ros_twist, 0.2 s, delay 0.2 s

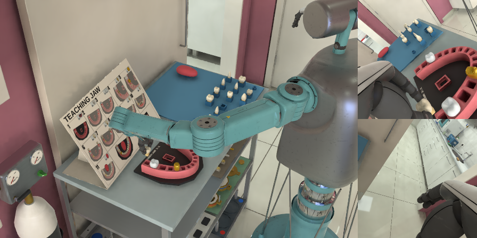R 400 -330 272, 0 0 -100, 98 -20 0, 96, tips 15 -12 123, 21 106 124, 4 106 125. L 396 544 118, 0 -1 -100, -35 94 -1, 11, tips 15 -28 125, 15 -63 126, 7 -45 65. Base. Camera -495 1203 1133, 58 -52 -63, -67 -75 1

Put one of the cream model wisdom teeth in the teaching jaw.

right_twist: {linear: {x: 0.000, y: 0.000, z: 0.000}, angular: {x: 0.00, y: 0.00, z: 0.00}}
right_gripper: {position: 0.096}
right_thumb: {thumb_x: 0.000, thumb_y: 0.000, thumb_z: 0.000}
right_index: {index_x: 0.000, index_y: 0.000, index_z: 0.000}
right_middle: {middle_x: 0.000, middle_y: 0.000, middle_z: 0.000}
left_twist: {linear: {x: 0.002, y: 0.001, z: -0.002}, angular: {x: -0.01, y: 0.02, z: -0.02}}
left_gripper: {position: 0.000}
left_thumb: {thumb_x: 0.000, thumb_y: 0.000, thumb_z: 0.000}
left_index: {index_x: 0.000, index_y: 0.000, index_z: 0.000}
left_middle: {middle_x: 0.000, middle_y: 0.000, middle_z: 0.000}
cmd_vel: {linear: {x: 0.000, y: 0.000}, angular: {z: 0.00}}
